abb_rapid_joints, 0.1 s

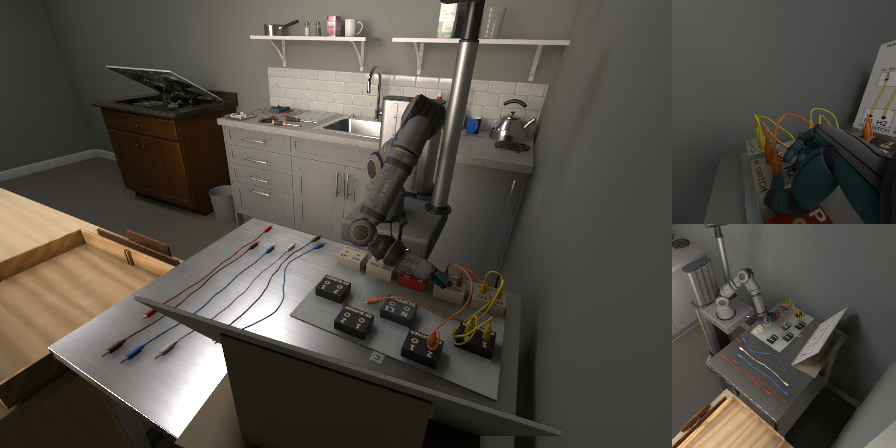R joints -49 38 -41 120 -75 -85 91, 371 268 143, -49 64 -59, 69 70 20, 11, tips 14 23 90, 14 56 91, 6 36 62. Torso joints 547. Base. Camera 1021 322 621, -78 -40 -49, -47 88 1
MoveAbsJ [-49.1,38.3,-41.0,120.4,-75.4,-84.9,91.2], vmax, fine, tool0;
g_MoveTo 10.7;
Set_thumb [13.8,22.8,90.5];
Set_index [14.4,55.9,91.4];
Set_middle [5.6,36.2,62.1];
Set_torso [547.3];
Set_base [0.0,0.0,0.0];

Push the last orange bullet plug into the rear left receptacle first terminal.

MoveAbsJ [-48.8,35.0,-46.2,118.2,-80.7,-86.2,96.2], vmax, fine, tool0;
g_MoveTo 10.6;
Set_thumb [13.4,23.0,90.6];
Set_index [14.2,56.0,91.3];
Set_middle [5.6,36.3,62.4];
